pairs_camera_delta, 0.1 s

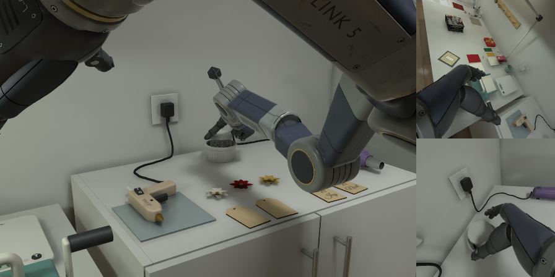R 44 -16 1155, -45 51 74, 78 -18 60, 94, tips 15 -7 125, 24 102 126, 6 101 125, -10 41 60, -22 41 54. L -147 -48 358, -13 26 96, 91 -35 22, 96, tips 15 12 123, 21 -106 124, 4 -106 125, -13 -107 122, -28 -104 102. Camera 386, -1 -96 -28

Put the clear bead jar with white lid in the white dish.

R: position x=+13 y=-17 z=-22 grip=+2 thumb thumb_x=+0 thumb_y=+0 thumb_z=+0 index index_x=+0 index_y=+0 index_z=+0 middle middle_x=+0 middle_y=+1 middle_z=+0 ring ring_x=+0 ring_y=+0 ring_z=+2 little little_x=+1 little_y=-2 little_z=+4 | L: position x=+0 y=+0 z=+0 rotation rx=+0.1 ry=+0.0 rz=+0.1
